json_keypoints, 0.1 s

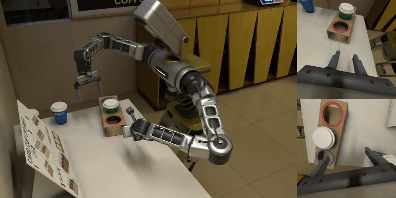R 410 -208 147, -7 18 -98, 97 23 -3, 110. L 325 107 96, -11 -76 -63, -99 16 -1, 40. Base. Camera 729 1030 854, -40 -76 -50, -88 47 0
{"right": {"points": [418.3, -229.4, 264.4, 346.7, -223.4, 148.4, 473.0, -192.9, 144.8]}, "left": {"points": [338.3, 199.1, 172.3, 295.0, 112.0, 95.8, 354.5, 102.5, 96.6]}, "base": [0.0, 0.0, 0.000]}

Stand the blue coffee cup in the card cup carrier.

{"right": {"points": [473.4, -256.2, 259.3, 403.9, -232.8, 144.1, 533.8, -233.8, 139.0]}, "left": {"points": [338.4, 199.4, 171.9, 295.0, 112.3, 95.5, 354.5, 102.8, 96.3]}, "base": [-0.1, 0.0, 0.000]}
